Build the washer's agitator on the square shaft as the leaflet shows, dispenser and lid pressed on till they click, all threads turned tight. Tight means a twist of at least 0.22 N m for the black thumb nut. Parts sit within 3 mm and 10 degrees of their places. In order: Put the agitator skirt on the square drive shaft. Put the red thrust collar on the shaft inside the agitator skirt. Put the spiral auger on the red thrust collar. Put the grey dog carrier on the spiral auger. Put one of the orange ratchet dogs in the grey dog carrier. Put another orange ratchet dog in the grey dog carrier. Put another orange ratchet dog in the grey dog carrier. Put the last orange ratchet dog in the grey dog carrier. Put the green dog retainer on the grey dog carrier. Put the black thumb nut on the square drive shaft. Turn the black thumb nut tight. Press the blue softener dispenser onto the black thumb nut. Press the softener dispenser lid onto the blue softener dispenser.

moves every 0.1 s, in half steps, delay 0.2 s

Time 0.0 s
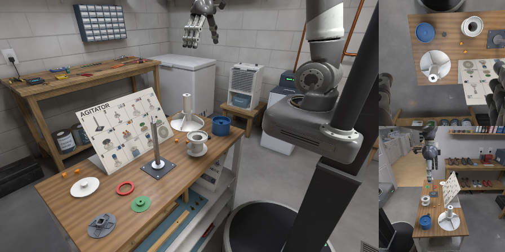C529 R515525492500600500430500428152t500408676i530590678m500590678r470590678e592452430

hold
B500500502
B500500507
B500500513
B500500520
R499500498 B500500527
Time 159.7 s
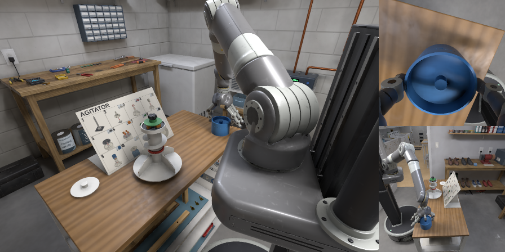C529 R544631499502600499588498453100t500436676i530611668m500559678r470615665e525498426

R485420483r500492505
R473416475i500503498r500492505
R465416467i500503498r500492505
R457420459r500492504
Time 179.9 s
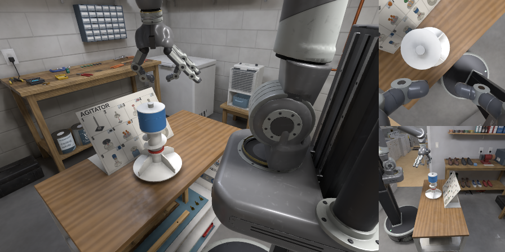C529 R475546409503599515600497503036t500469658i530624657m500528660r470622659e551449346

done
